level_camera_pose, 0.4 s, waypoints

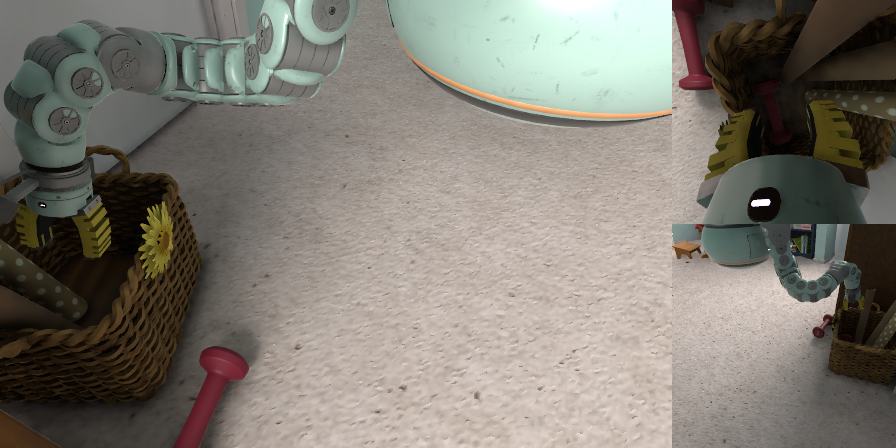R -363 399 361, -24 95 -20, -97 -24 5, 48. Camera 684, 0 71 70, 100 0 0
R409600340476595480403476505048

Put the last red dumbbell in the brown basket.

R429602321474594477404476513046
